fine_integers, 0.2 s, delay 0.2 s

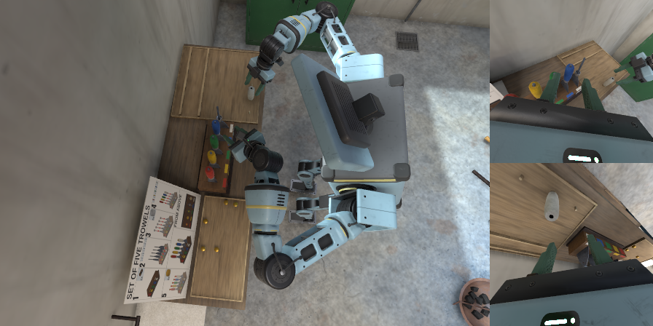R 442 -278 175, 29 30 -91, -72 69 0, 60. L 493 22 343, 60 -60 -53, -70 -71 1, 42. Base. Camera 425 428 1282, 1 -31 -95, -99 -11 2
44234,-27785,17539,-10718,25159,2324,5960,49264,2245,34308,22770,-9347,12607,4189,0,0,0

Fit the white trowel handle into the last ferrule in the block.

44362,-32012,13773,-10708,25192,2407,5961,49297,2266,34288,22777,-9345,12604,4189,-11,10,-2
